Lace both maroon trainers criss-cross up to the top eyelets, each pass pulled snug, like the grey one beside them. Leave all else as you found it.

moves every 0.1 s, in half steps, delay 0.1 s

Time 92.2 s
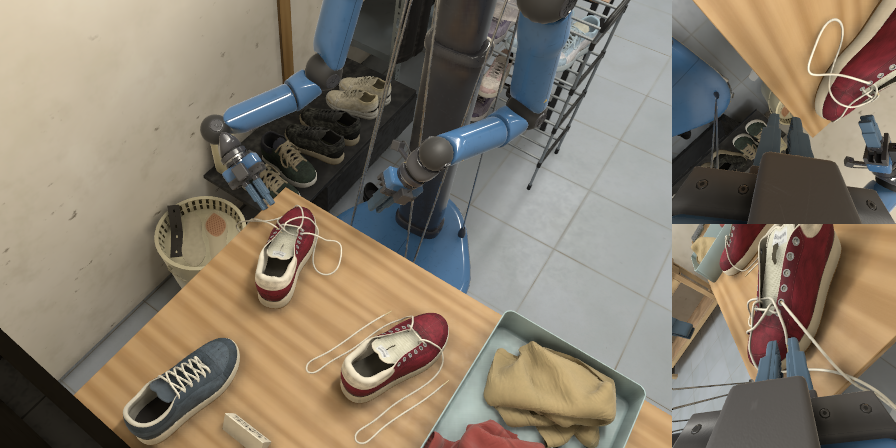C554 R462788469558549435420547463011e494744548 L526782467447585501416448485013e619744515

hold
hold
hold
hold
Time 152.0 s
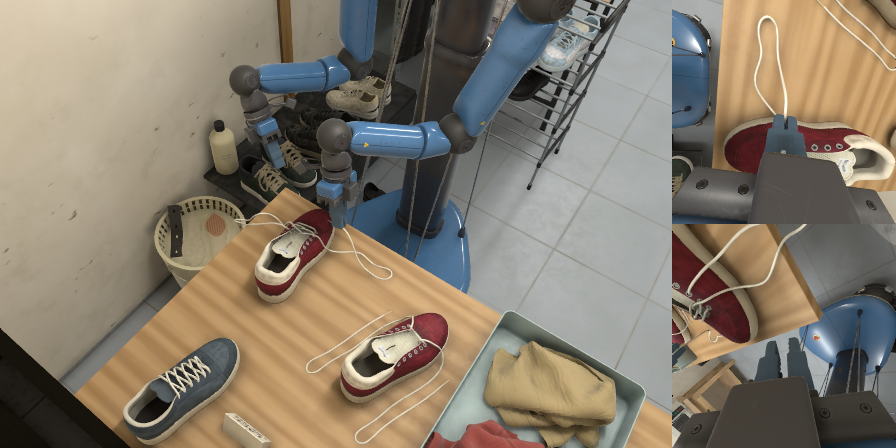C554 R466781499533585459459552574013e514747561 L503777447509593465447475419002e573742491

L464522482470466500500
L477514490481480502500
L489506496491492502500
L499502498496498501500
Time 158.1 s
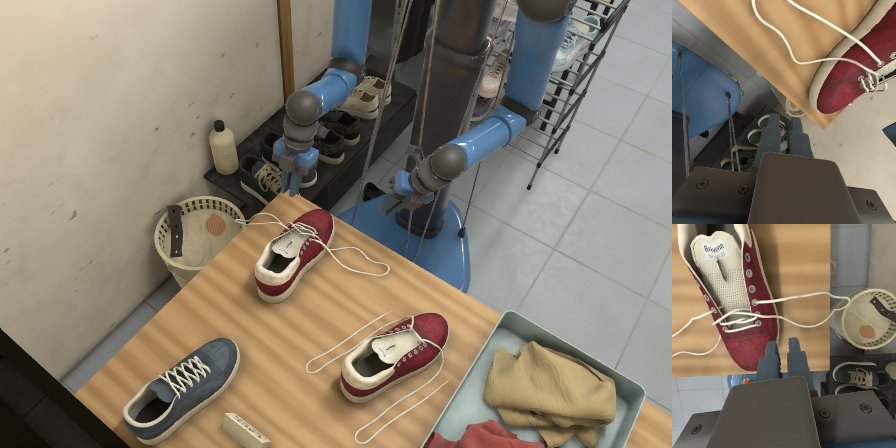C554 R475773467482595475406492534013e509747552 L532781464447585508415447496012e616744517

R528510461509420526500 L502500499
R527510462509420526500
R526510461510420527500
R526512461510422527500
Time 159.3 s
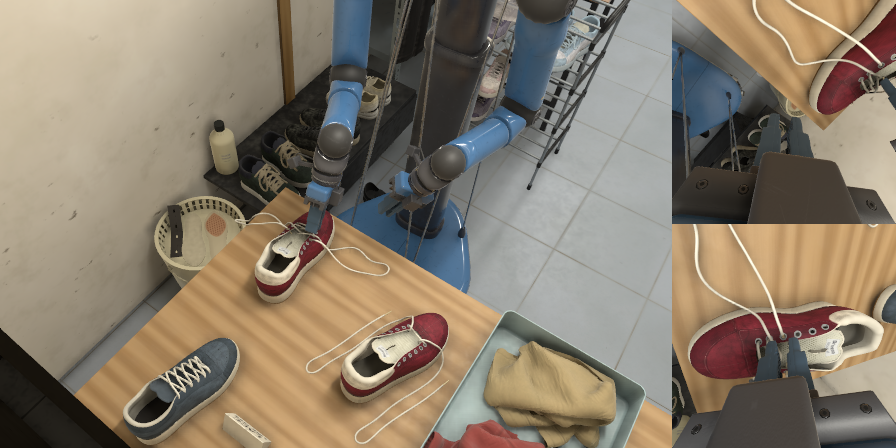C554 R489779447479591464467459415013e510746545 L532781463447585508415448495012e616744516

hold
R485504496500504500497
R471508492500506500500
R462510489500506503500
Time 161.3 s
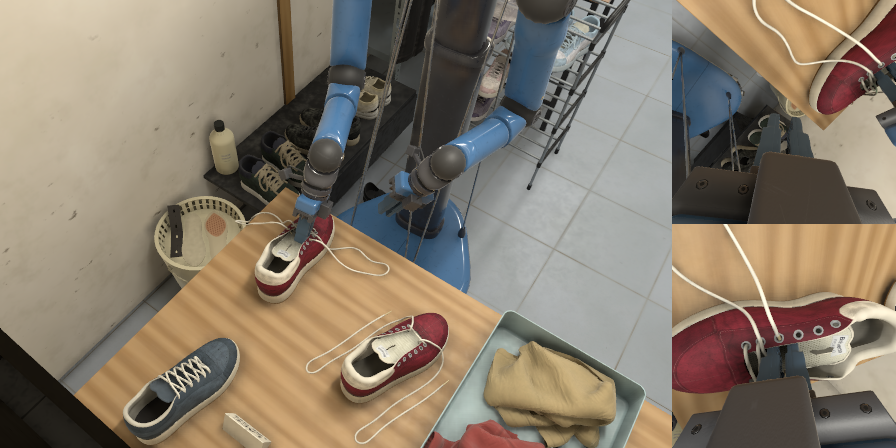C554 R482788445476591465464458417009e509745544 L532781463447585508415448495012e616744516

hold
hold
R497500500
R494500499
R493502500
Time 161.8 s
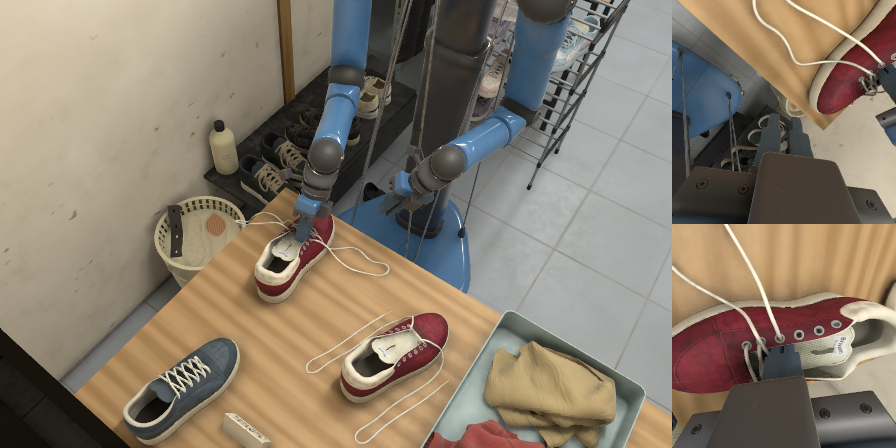C554 R481788445476591465464458417002e509745544 L532781463447585508415448495012e616744516

R491502502501502502500
R492500503506506511500
R495496504508510521500
R498494504511512524500
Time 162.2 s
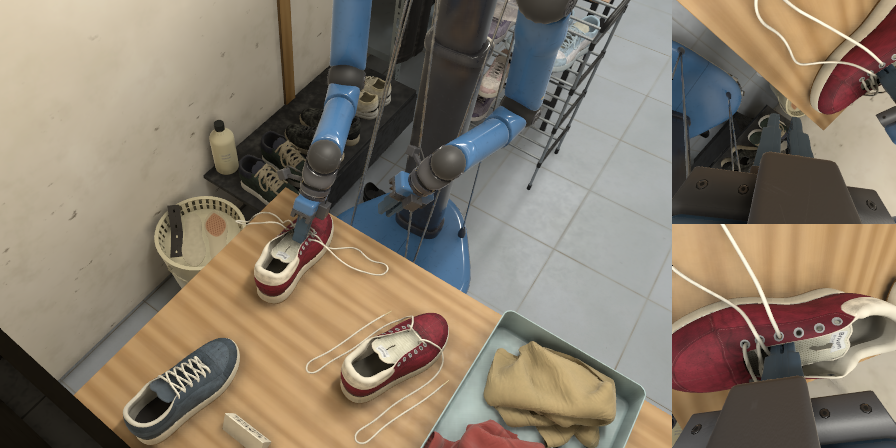C554 R480788446470590469464459417002e509745542 L532781463447585508415448495012e616744516

R498494504511512524500
R498492504511512524500
R496492505511512524500
R496492505511512524500
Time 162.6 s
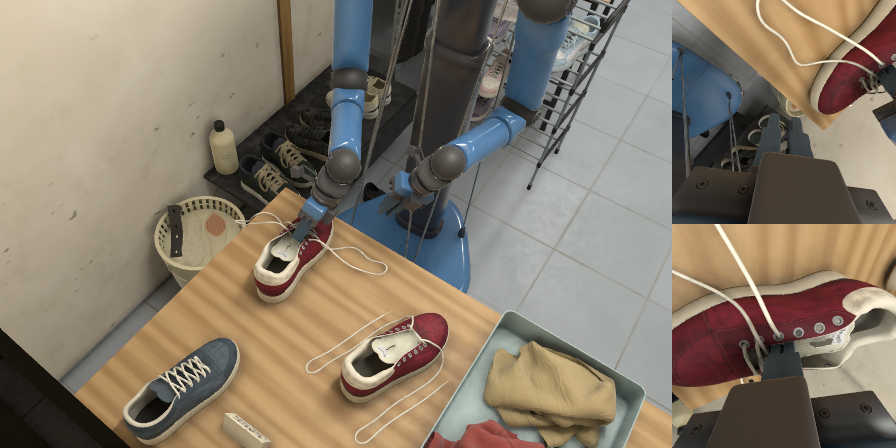C554 R479787447451585480464459416002e511744537 L532781463447585508415448495012e616744516

R495492504508510524500
R490486503506498518500
R484480502506484511500
R476476505502486506500
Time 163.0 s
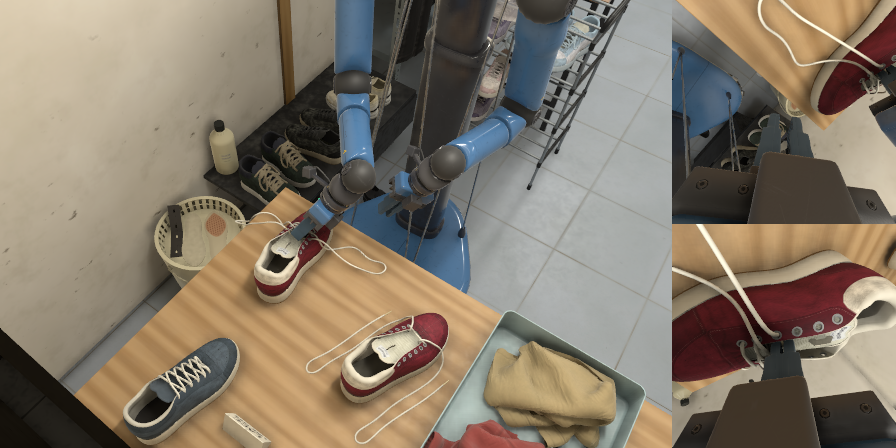C554 R478784447438577486469459414002e512744536 L532781463447585508415448495012e616744516

R470474510
R462480513500500500500
R459488516
R464498515
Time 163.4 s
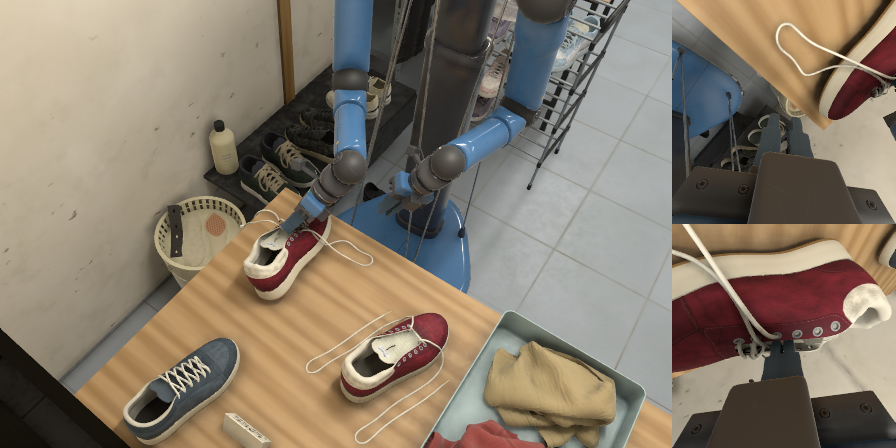C554 R470780449437576483473459413002e510744539 L532781463447585508415448495012e616744516

R471504512500500500511
R483504508
hold
R500500500
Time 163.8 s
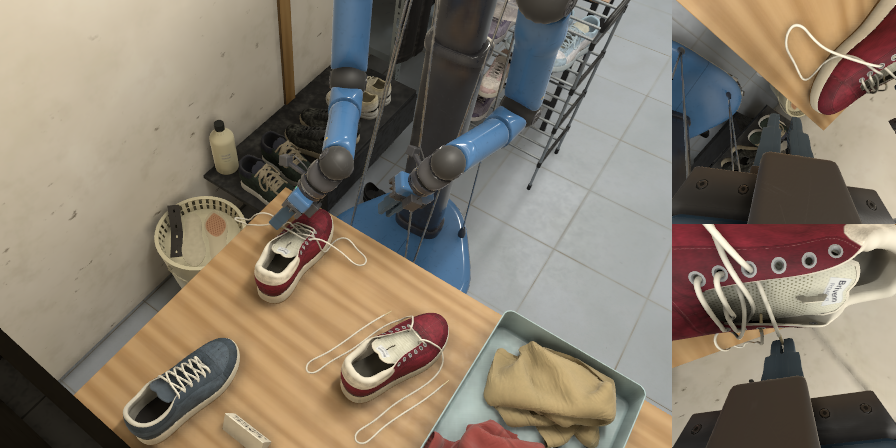C554 R465780451437576483473459413002e510745540 L532781463447585508415448495012e616744516

hold
hold
R504500499502500499500
R516498495508502491500
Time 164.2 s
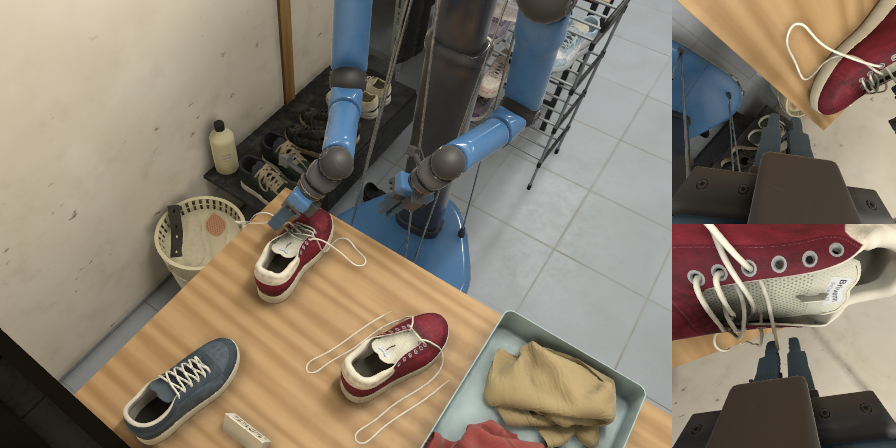C554 R465780451437576484473459413013e510745540 L532781463447585508415448495012e616744516

R531500492512502483500
R535506486504494479500
R531512484494486479500
R523512488489484478500
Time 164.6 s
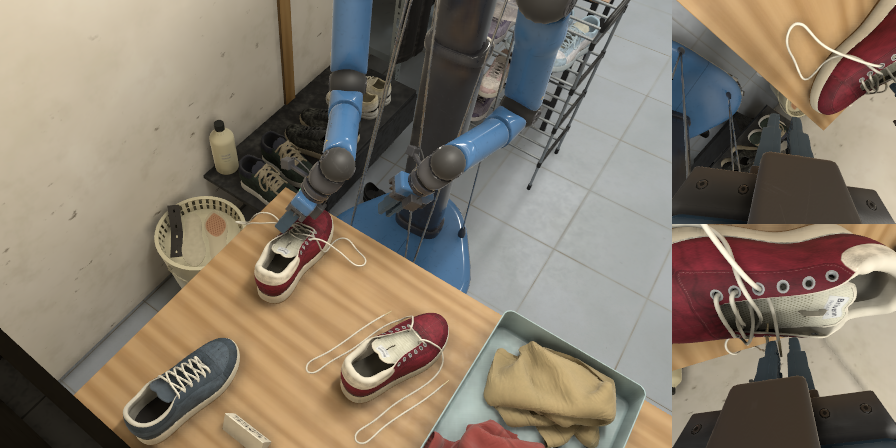C554 R471781449446583487470466411013e510744536 L532781463447585508415448495012e616744516

R520510493487484480500
R517506492484486479500
R512504496486488481500
R506500498492492489500
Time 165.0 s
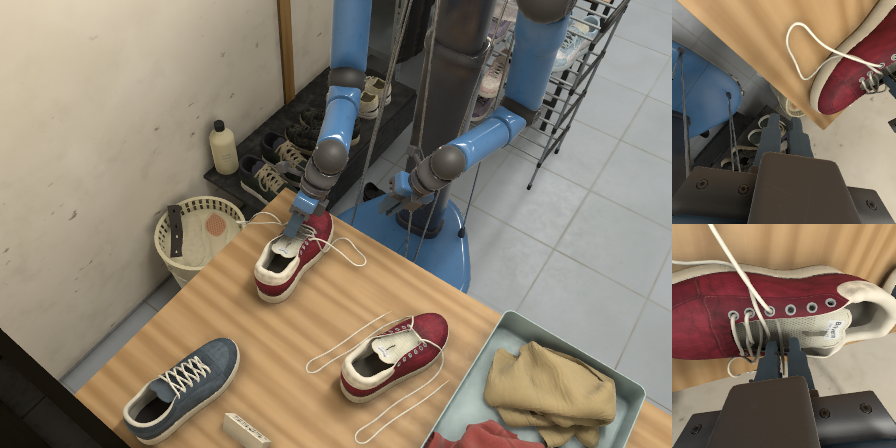C554 R476783447464589472475461411013e509745542 L532781464447585508415448495012e616744516

hold
hold
hold
hold
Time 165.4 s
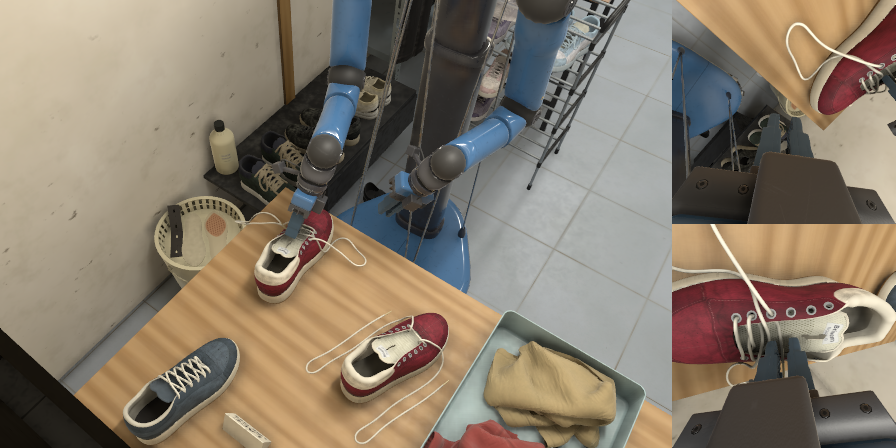C554 R476783447467589469476460412013e509745543 L532781463447585508415448495012e616744516

hold
hold
R497502502504510509500
R496504505510522517500
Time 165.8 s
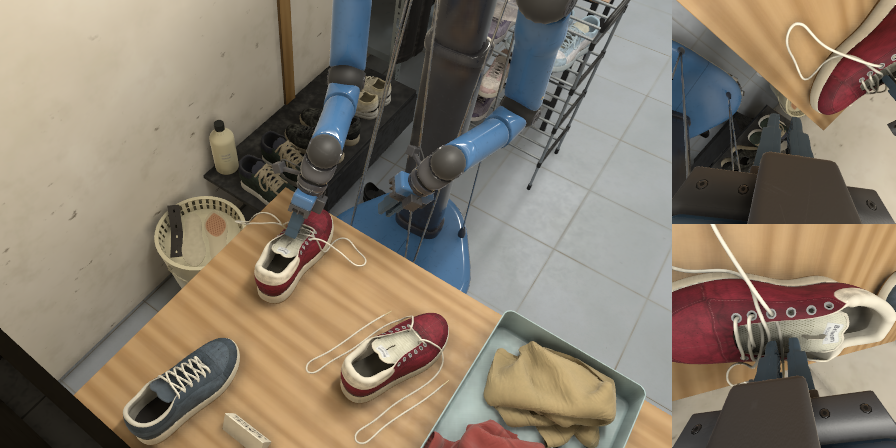C554 R476783447467589469476460412013e509745543 L532781463447585508415448495012e616744516

R496504505512526519500
R496504501510524520500
R497502500507514512500
hold
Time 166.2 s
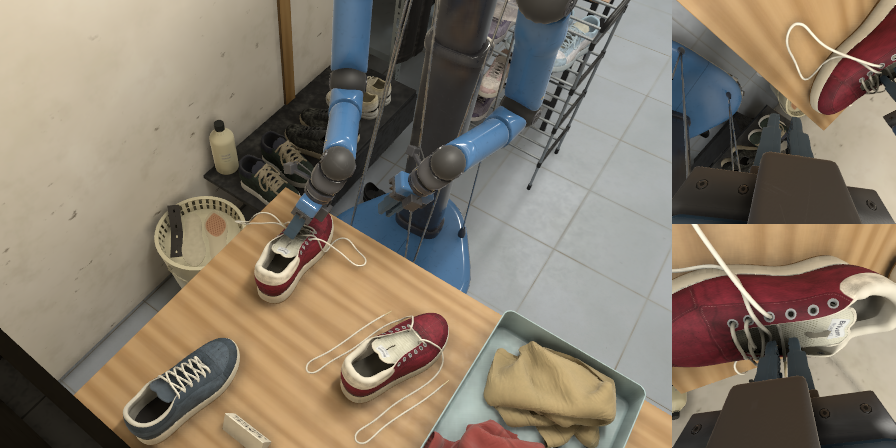C554 R475784448449585484465463414013e510744536 L532781463447585508415448495012e616744516

hold
R498500501500500500487
hold
R500500500
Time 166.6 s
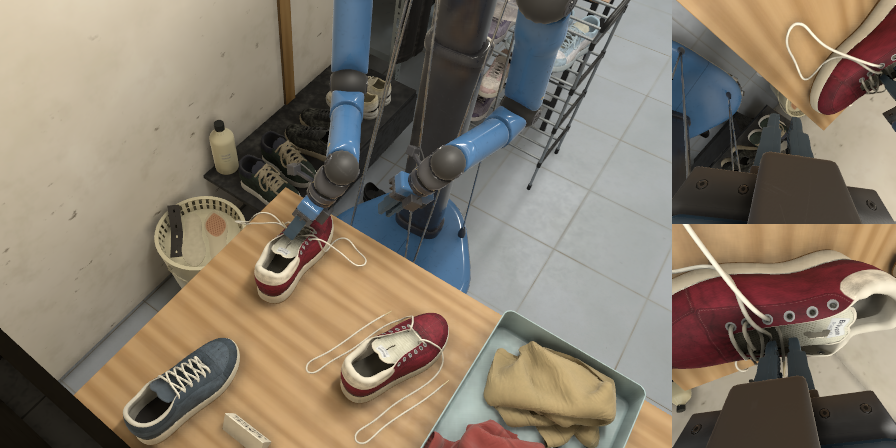C554 R475784448449585485465463414013e510744536 L532781463447585508415448495012e616744516

hold
hold
hold
R501498502
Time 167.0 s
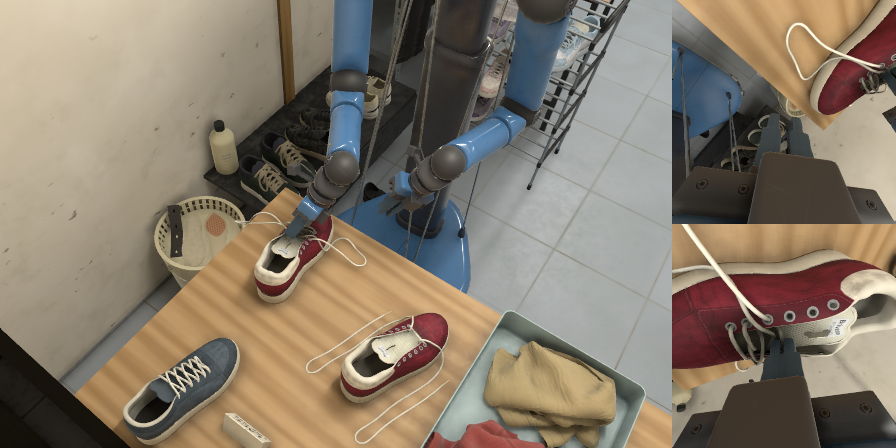C554 R475784448449585485465463414003e510744536 L532781463447585508415448495012e616744516

R501494504
R499488506
R492482513
R488482517
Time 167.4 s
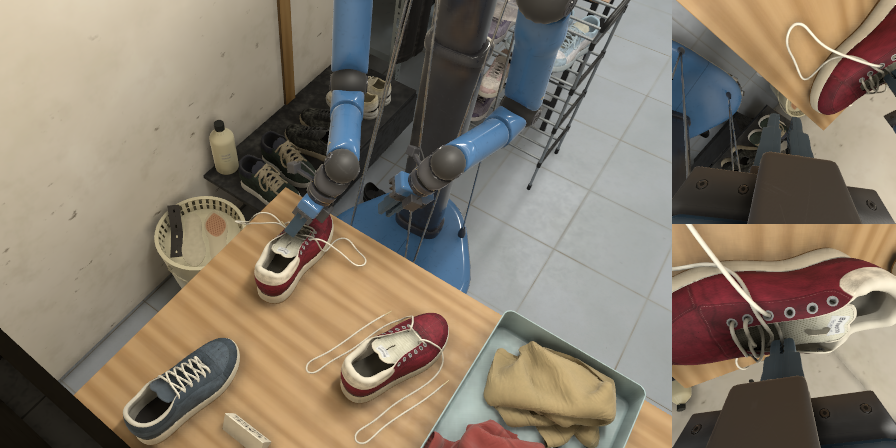C554 R475783448449585484465463414003e510744537 L532781463447585508415448495012e616744516

R491488512
hold
hold
hold
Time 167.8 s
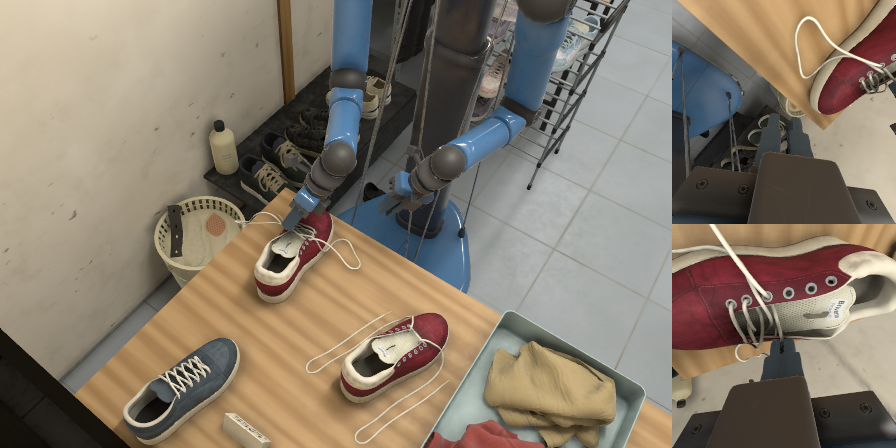C554 R473781451449585485465463414003e510744538 L532781463447585508415448495012e616744516

hold
hold
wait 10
R478482521498502504500
R455464544498504507500
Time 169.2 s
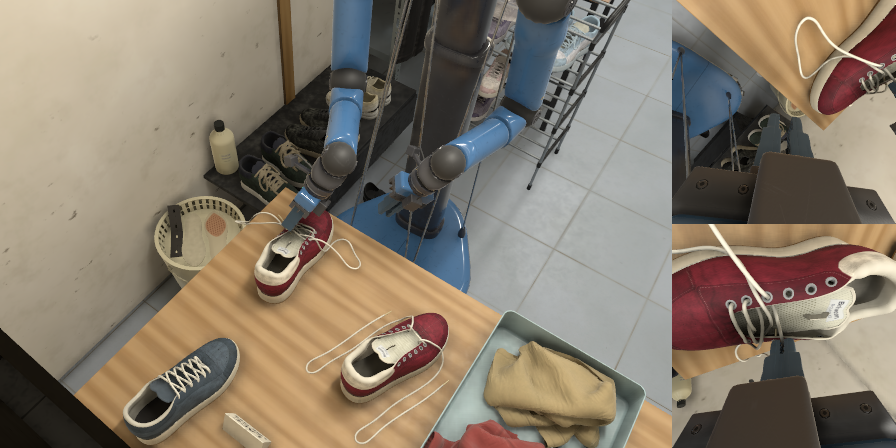C554 R472779452448584484465462414003e510745540 L532781463447585508415448495012e616744516

R439452561500508507500
R430448570500510507500
R424452575500510503500
R421460577500508497500
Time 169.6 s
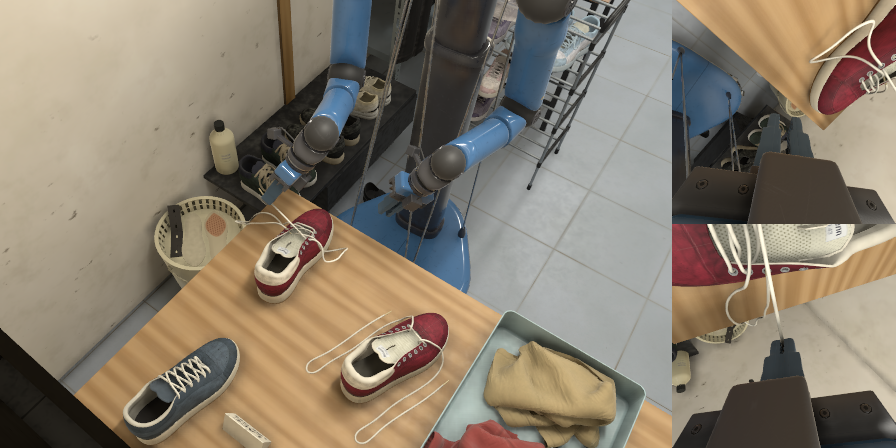C554 R459770465444582487462461416003e509746546 L532781463447585508415448495012e616744516

R421464577502508493500
R421466577501508492500
R421468577500508493500
R422470579498506494500
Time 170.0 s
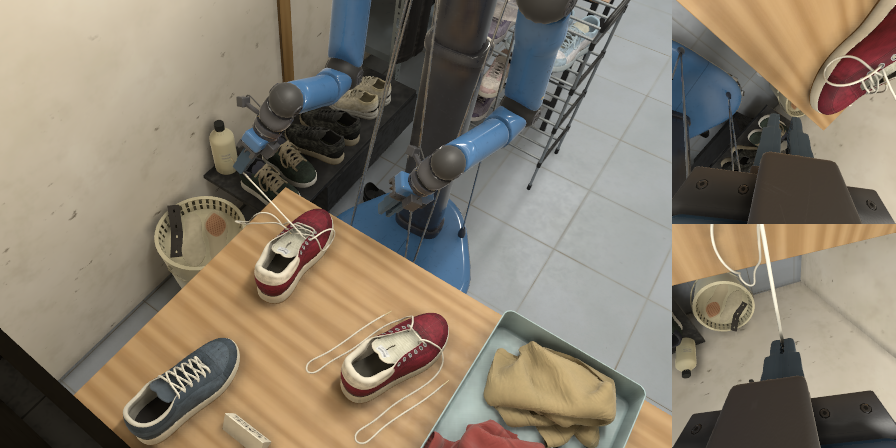C554 R441762482449585490455463419003e507746551 L532781463447585508415448495012e616744516

R422470579496506495500
R422468579496506498500
R421468577497504500500
R422468576496504501500 L499498498500498497500
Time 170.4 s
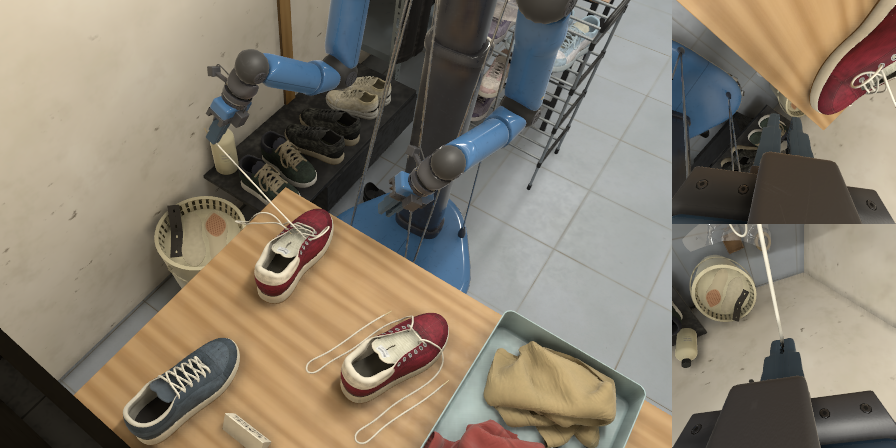C554 R424755500451587489451462422003e504746552 L532781463447585508415448495012e616744516

R425470574 L487488492502492489500
R432474566498502504500 L472476483502484476500
R445482554 L450462470498472464500
R457490540498502501500 L432452463490466457500
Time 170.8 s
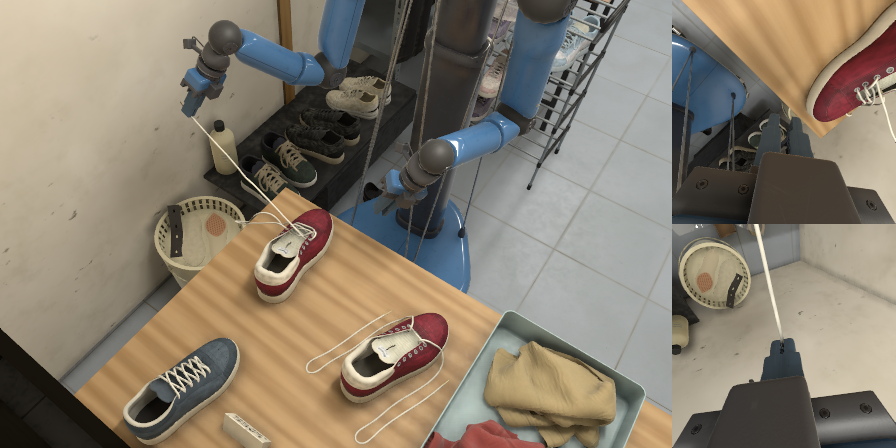C554 R407749516450586487450459423003e495745552 L526776460462592502409462484012e608747506

R467496530499502498500 L419458469475496464500
R474498522499500498500 L416476478466534471500
R485500514 L428492491466562478500
R499500508 L443502498472574483500
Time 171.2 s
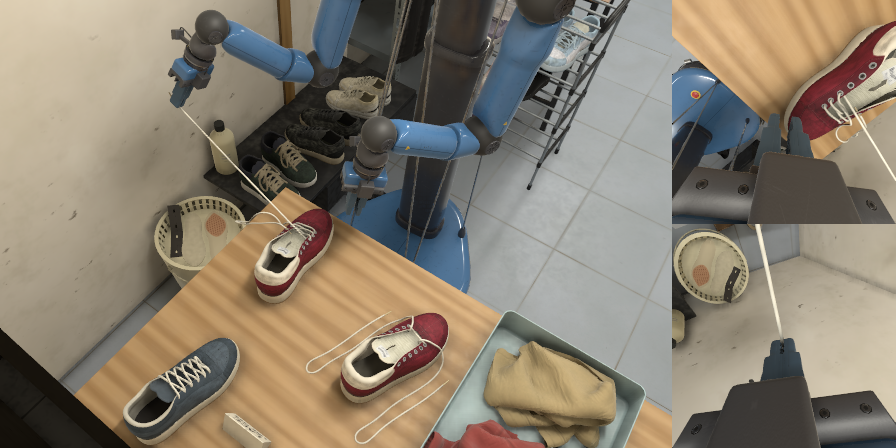C554 R402748521451586487449459424003e492744552 L510771455481597486402481500012e589746495

R514504512499504498500 L453508501475578484500
R528512521499510496500 L454510499476580485500
R543524537498516491500 L454512499477580482500
R553532550498520487500 L454512499478580481500
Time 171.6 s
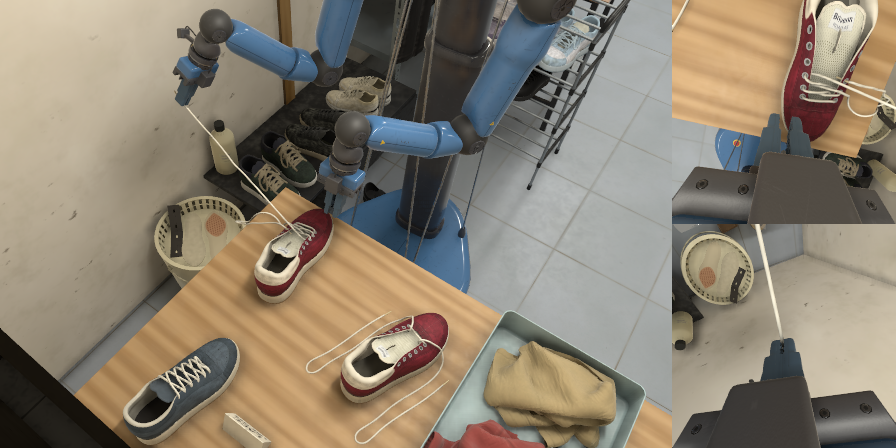C554 R406750525452587489445460427003e494745553 L499772454483596478419499558012e580744493

R563536560498522487500 L453512501477580480500
R570538563498524487500 L454510502477578480500
R565536556498522487500 L454508502478578477500
R553528547499518488500 L456510501478578477500
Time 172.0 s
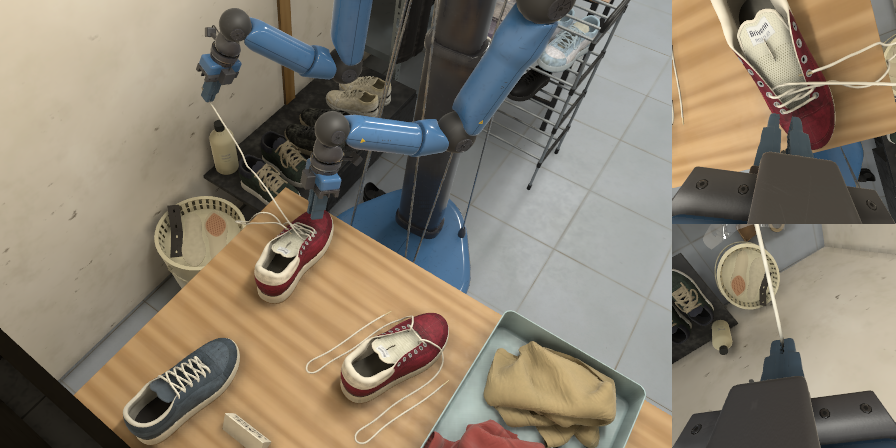C554 R420759538459591494429465439003e508747559 L489775455484594472467522592012e573742492

R535520534498514491500 L454510499478578477500
R521514522499510496500 L456510498476576475500
R510508510500504497500 L460510500479568476500
L466508501483556480500
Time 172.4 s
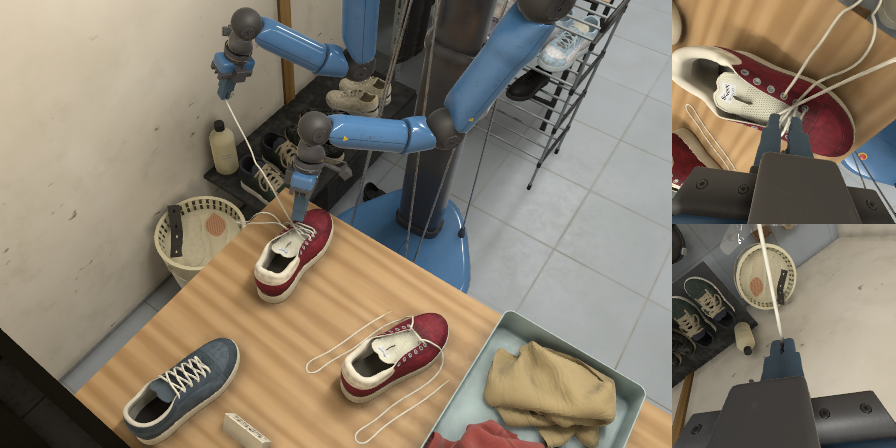C554 R427763544464593497422468446003e517747561 L478778454483592464533539586012e565738493

L477504502488540487500
L487502500491524492500
L494502499498512497500
L498500501500504500500
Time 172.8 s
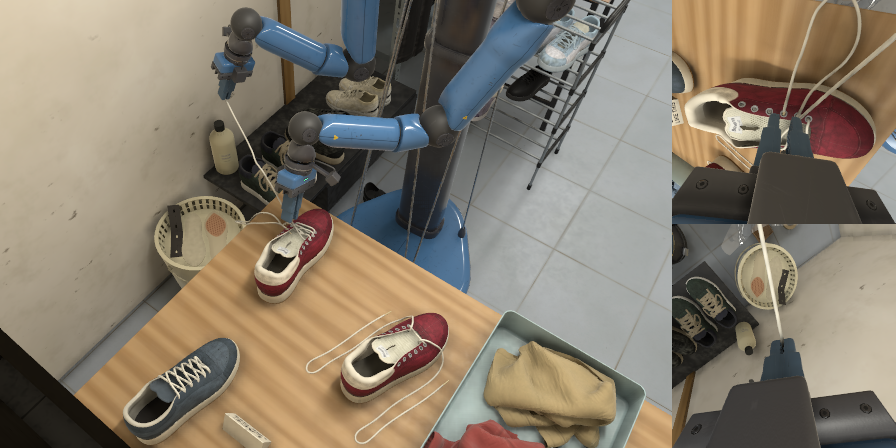C554 R427763544464593497422468446003e516747561 L474779455482591462553541574012e562737493

hold
hold
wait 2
L502498499
hold
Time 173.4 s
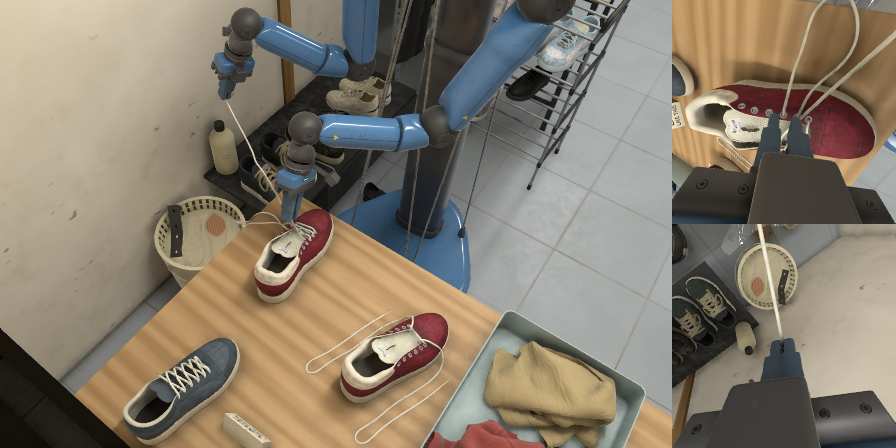C554 R427763544464593497422468446003e516747561 L474779455482591462553541574012e562737493

hold
hold
hold
hold
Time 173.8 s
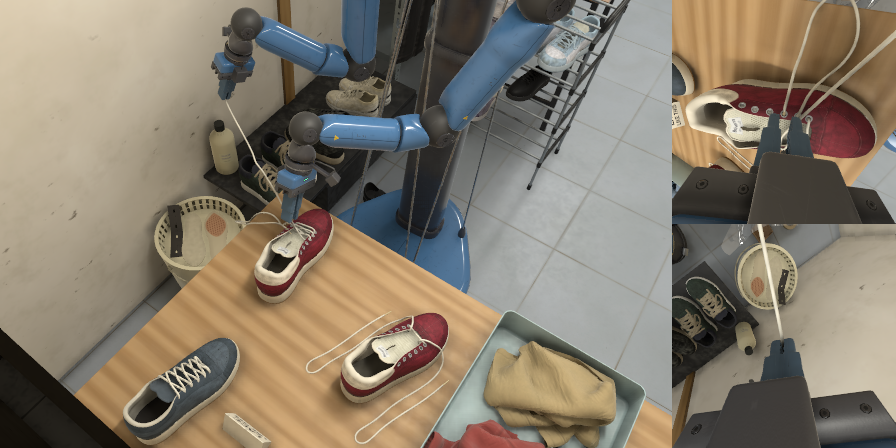C554 R427763544464593497422468446003e516747561 L474779455482591462553541574012e562738493

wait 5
L502502483499498498503
L506506468498498497500
L507508457498498497500
L508510454498498497500
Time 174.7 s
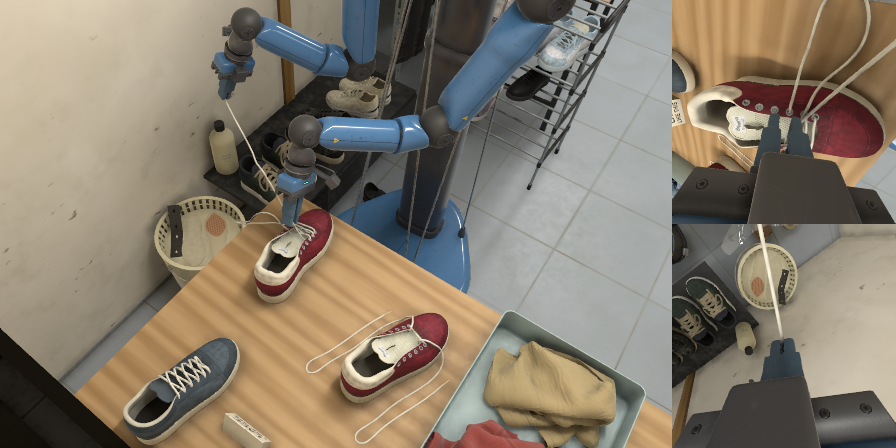C554 R427763544464593497422468446003e516747561 L475779451483591461553541574012e562737492

L503512468499498498497
L498516487
L501516504
L508516517
